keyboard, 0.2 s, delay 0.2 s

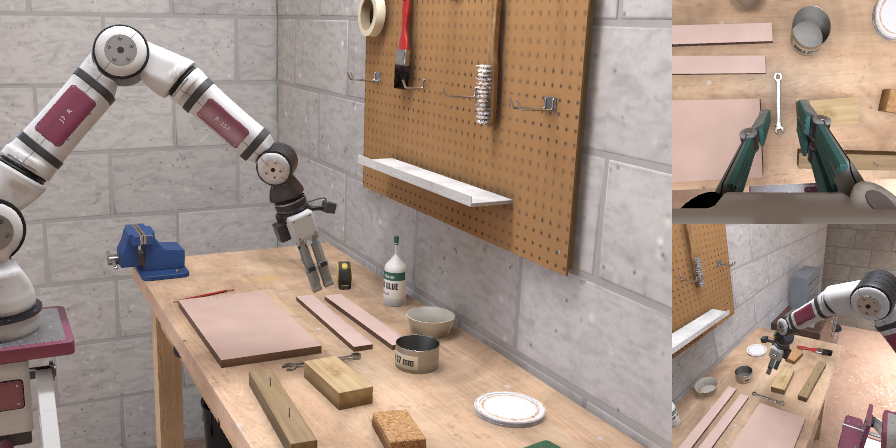R -32 506 1613, 31 95 8, 36 -4 -93, 34. Camera 697, 0 24 97, 100 -1 0

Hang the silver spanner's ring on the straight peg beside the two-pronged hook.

> d12 f41 w5 k1 j6
